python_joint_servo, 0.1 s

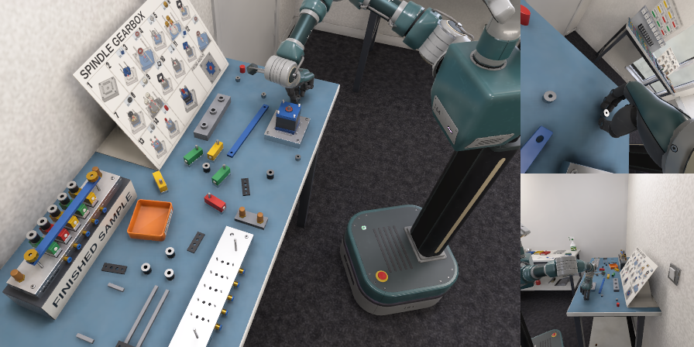R joints 114 44 -129 103 -74 108 -9, 424 -273 16, -18 1 -98, -55 -83 10, 18, tips 15 31 124, 24 63 125, 6 65 126, -10 43 57, -22 41 52. Torso joints 602. Base. Camera 713 699 915, -11 -60 -79, -99 17 0
arm.servo_j([1.982, 0.760, -2.259, 1.791, -1.296, 1.887, -0.157])
arm.gripper.move(0.018)
arm.move_thumb(0.015, 0.031, 0.124)
arm.move_index(0.024, 0.063, 0.125)
arm.move_middle(0.006, 0.065, 0.126)
arm.move_ring(-0.010, 0.043, 0.057)
arm.move_little(-0.022, 0.041, 0.052)
torso.move(0.602)
base.move(0.000, 0.000, 0.000)

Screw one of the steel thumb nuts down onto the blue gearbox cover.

arm.servo_j([1.996, 0.780, -2.257, 1.833, -1.322, 1.865, -0.128])
arm.gripper.move(0.023)
arm.move_thumb(0.015, 0.026, 0.124)
